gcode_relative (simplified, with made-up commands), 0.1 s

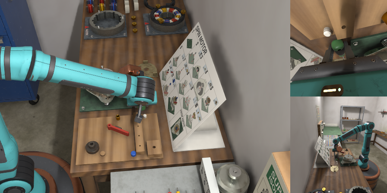R 613 -34 817, 19 46 -87, -92 38 0, 33. Camera 233 -841 1801, 30 62 -73, 89 -46 -1

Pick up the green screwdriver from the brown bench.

G91 G1 X-0.3 Y-0.1 Z3.9 A0.0 B0.0 C0.0 S28.2
